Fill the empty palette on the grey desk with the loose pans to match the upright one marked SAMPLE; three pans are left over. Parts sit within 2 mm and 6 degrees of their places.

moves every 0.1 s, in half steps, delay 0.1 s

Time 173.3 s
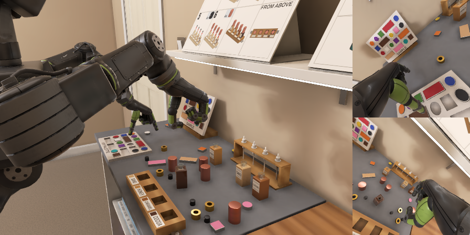C518 R504561408500600500590500544018t517524606i517570608m506543574r490540566l479539560e456526326 L462600514498600501409499458071t516512623i515396624m506456574r490460566l479461559e396524561

Lt499489501i500512501
Li500512501
Lt500493500i500507500
Lt500496500i500502500
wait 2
L500498504t500488500i500513500
L502498508t500488500
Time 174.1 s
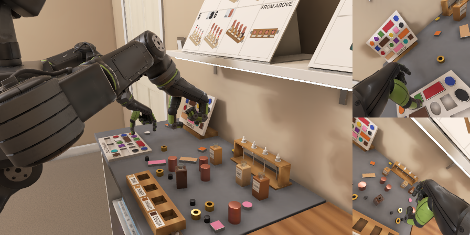C518 R504561408500600500590500544018t517524606i517570608m506543574r490540566l479539560e456526326 L462600514498600501409499458052t515499624i515408625m506456574r490460566l479461559e396524561

L509500520500498500500t500489500i500512500
L520500533500494500500t500490500i500512500
L529502548500490500500t500490500i500505500
L540502564500488498500t500491500i500505500e494502502
L546504576500486498500t500500499i500504500e496500502
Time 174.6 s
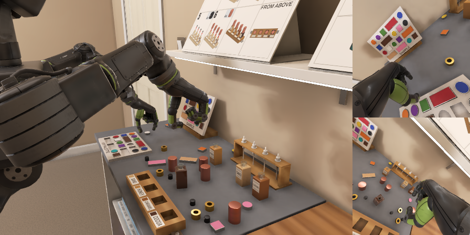C518 R504561408500600500590500544018t517524606i517570608m506543574r490540566l479539560e456526326 L466601521498600501411499454026t515482625i515427625m506456574r490460566l479461559e394525561

L549504579500484498500t500497499i500510499m500500498r500500498l500500499e502504500
L548504577500482498500t500499500i500502500m500500501r500500501l500501500e510508497
L548502577502482498500t500493500i500504499m500500499r500500499l500500499e512508497
L546502576502484496500t500499500i500497500m500500501r500500501l500500501e516508495
L544504570502486498500
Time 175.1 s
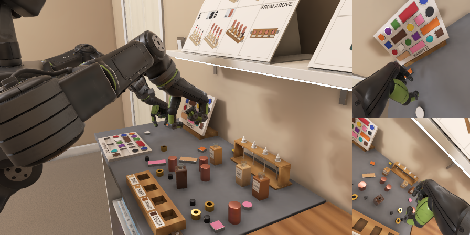C518 R504561408500600500590500544018t517524606i517570608m506543574r490540566l479539560e456526326 L478602539499600500418499443018t515477624i515432625m506457574r490460566l479461559e396527561

L535504560502488498500m500500501
L526508543500492498500
L514512527
L505512512
L500510502
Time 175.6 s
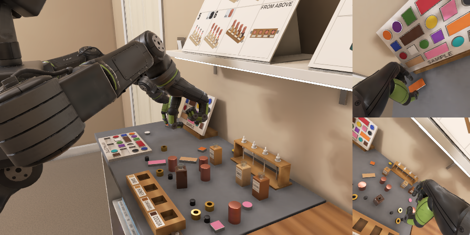C518 R504561408500600500590500544018t517524606i517570608m506543574r490540566l479539560e456526326 L488605555500600500424500435018t515477624i515430625m506456574r490460566l478461560e400529560

hold
hold
hold
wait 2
L498502500500498500500
L498506500
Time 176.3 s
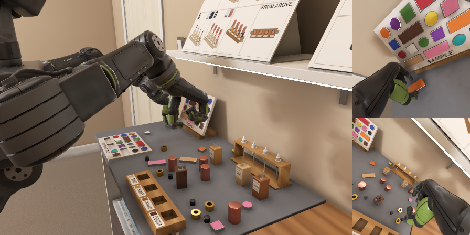C518 R504561408500600500590500544018t517524606i517570608m506543574r490540566l479539560e456526326 L488606556500600501424500435018t515477624i515430625m506456574r490460566l478461560e400530560

L498512500
L498514500
L498512498
L498508498
L498504500
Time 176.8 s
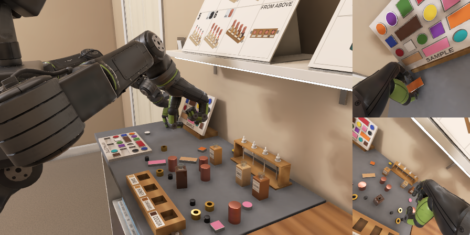C518 R504561408500600500590500544018t517524606i517570608m506543574r490540566l479539560e456526326 L488609556500600501425500434018t515477624i515430625m506456574r490460566l478461560e401532559

hold
L498500500498500500500t500495501i500504501
Lt500489501i500510501
Lt500489500i500511500
Lt500493498i501509497m500500499r500500499l501500499
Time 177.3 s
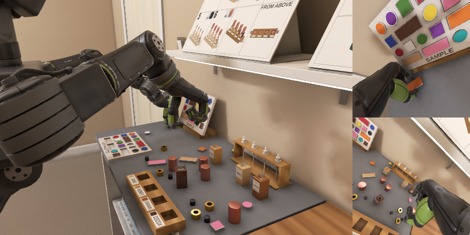C518 R504561408500600500590500544018t517524606i517570608m506543574r490540566l479539560e456526326 L489609556500600500425500434011t515471625i515433627m506456574r490460566l478461560e401532560

Lt501488496i502515495m500500497r500500497l501500497
Lt502482494i503519493
Lm500500497r500500497l501500497
L496496500m500500497r500500497
L496488500m500500497l500500498
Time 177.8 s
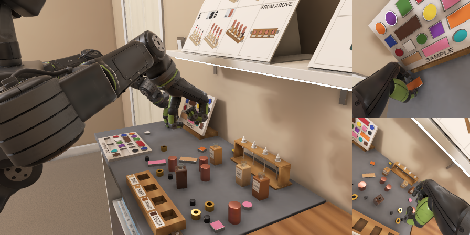C518 R504561408500600500590500544018t517524606i517570608m506543574r490540566l479539560e456526326 L488610556500600500425500434010t515471624i515435625m506456571r490460562l479461556e401532560

L498476500m500500497r500500497l500500498e494484500
L498466500e498478498
L498474498m500500497r500499497l500499498
hold
Lm500500497r500499498l500499498
